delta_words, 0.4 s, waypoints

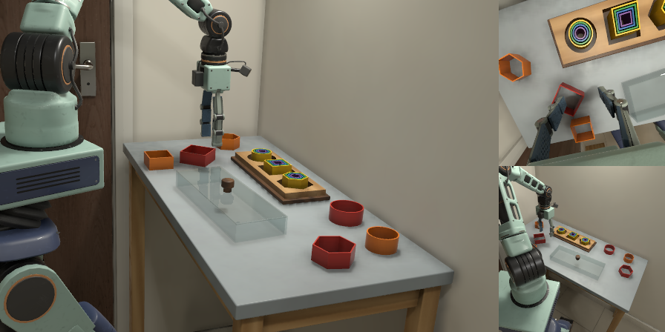R -73 433 1550, 1 100 1, 38 1 -93, 76. Base. Camera 522, 2 31 95, 100 -6 0

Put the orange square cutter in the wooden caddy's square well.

R left 128 down 13 near 17 tipaway 0 B500500500
